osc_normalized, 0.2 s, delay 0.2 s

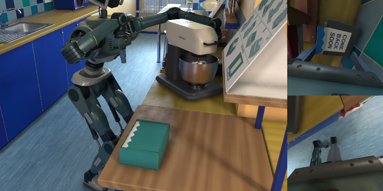R 293 -213 182, 10 1 -99, 1 -100 -1, 0. L 639 325 106, 20 5 -98, 94 27 21, 107. Base. Camera 1069 -1418 658, -43 79 -42, 88 48 1

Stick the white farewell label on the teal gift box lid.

[0.000, 0.000, 0.000, 0.000, 0.000, 0.000, 1.00, 0.002, 0.005, 0.001, 0.000, 0.000, 0.000, -0.48, 0.000, 0.000, 0.000]
